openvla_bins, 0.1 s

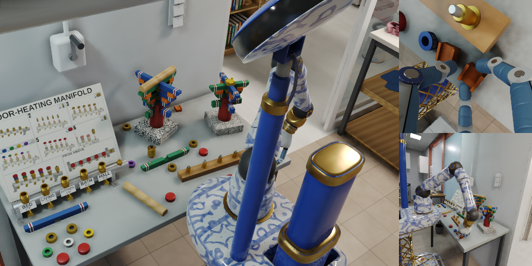R 253 105 1779, -53 78 33, 69 16 71, 30, tips 0 -21 146, 21 12 147, -21 11 146. Base. Camera 1964, 9 -76 -64

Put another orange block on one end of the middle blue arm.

128 128 128 128 128 128 23 128 129 128 128 128 128 128 128 128 128 128 128
